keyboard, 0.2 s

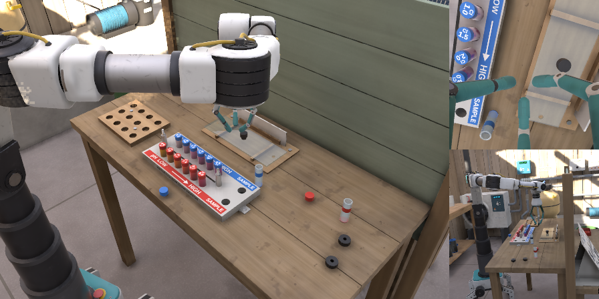R 6 694 941, 0 100 0, 88 0 48, 24, tips 0 -19 199, 16 9 199, -16 9 199. Base. Camera 814, -2 64 77, 100 4 0

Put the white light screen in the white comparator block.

> d27 w38 q4
